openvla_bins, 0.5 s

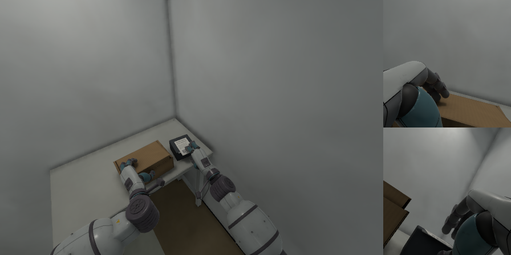R -8 138 807, -40 -8 91, -26 -95 -19, 32, tips 21 32 153, 30 84 154, 5 84 154. L -226 187 700, 7 -4 100, 87 49 -5, 80, tips 22 -9 153, 30 -107 155, 7 -112 155. Base. Camera 710, 0 -76 -65

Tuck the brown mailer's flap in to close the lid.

120 123 136 128 128 128 69 128 128 128 128 128 128 128 128 128 128 135 134 122 130 126 167 128 128 128 128 128 128 127 130 128 128 128 128
